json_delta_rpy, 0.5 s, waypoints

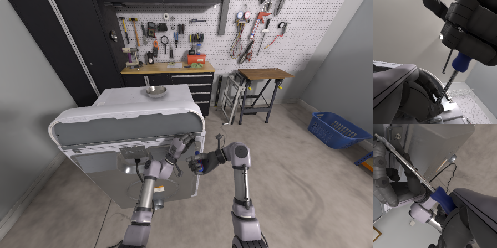R 549 4 915, -21 95 24, 7 26 -96, 8, tips 3 12 122, 21 36 75, 5 35 75, -10 30 67, -26 33 63. L 697 -35 904, 70 -71 -4, -3 2 -100, 8, tips 16 -36 125, 22 -62 125, 5 -55 124, -11 -37 59, -27 -36 54. Base. Head 0 40. Camera 243 0 1385, 76 0 -64, 0 -100 0

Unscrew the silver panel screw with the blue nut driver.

{"right": {"position": {"x": 20.5, "y": -40.4, "z": 49.0}, "rotation": {"roll": 50.2, "pitch": 14.0, "yaw": -3.2}, "grip": 0.08, "thumb": {"thumb_x": -0.5, "thumb_y": -0.6, "thumb_z": -0.5}, "index": {"index_x": 0.0, "index_y": -0.9, "index_z": 0.1}, "middle": {"middle_x": 0.0, "middle_y": -0.2, "middle_z": 0.4}, "ring": {"ring_x": 0.1, "ring_y": 0.0, "ring_z": -0.1}, "little": {"little_x": -0.9, "little_y": 3.3, "little_z": -2.8}}, "left": {"position": {"x": 2.9, "y": 0.4, "z": 1.2}, "grip": 0.00, "thumb": {"thumb_x": 0.4, "thumb_y": -5.7, "thumb_z": -1.6}, "index": {"index_x": 0.3, "index_y": -0.7, "index_z": 0.0}, "middle": {"middle_x": 0.0, "middle_y": 6.0, "middle_z": -3.0}, "ring": {"ring_x": 0.5, "ring_y": 0.7, "ring_z": 0.6}, "little": {"little_x": -0.2, "little_y": 0.6, "little_z": 0.5}}, "base": {"forward": 0.1, "left": 0.1, "turn_left": 0.0}}
